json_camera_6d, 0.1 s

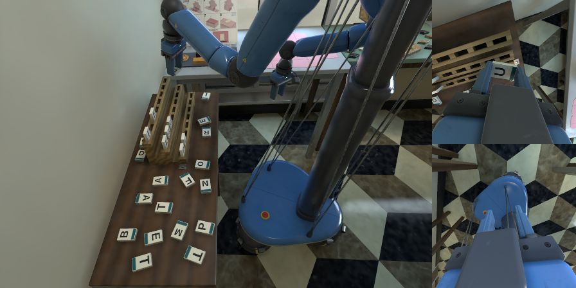R 294 -238 1135, -2 66 75, 81 -43 40, 44. L -164 -301 937, -10 59 80, 46 -68 57, 47. Base. Camera 1489, -5 -68 -73
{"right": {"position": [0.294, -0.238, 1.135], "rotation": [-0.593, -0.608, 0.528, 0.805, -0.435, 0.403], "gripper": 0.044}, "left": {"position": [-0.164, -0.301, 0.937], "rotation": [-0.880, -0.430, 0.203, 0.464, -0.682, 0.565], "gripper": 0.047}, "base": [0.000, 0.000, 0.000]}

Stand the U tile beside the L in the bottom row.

{"right": {"position": [0.294, -0.238, 1.135], "rotation": [-0.593, -0.608, 0.528, 0.805, -0.435, 0.403], "gripper": 0.044}, "left": {"position": [-0.114, -0.265, 0.959], "rotation": [-0.811, -0.494, 0.314, 0.583, -0.625, 0.519], "gripper": 0.032}, "base": [0.000, 0.000, 0.000]}
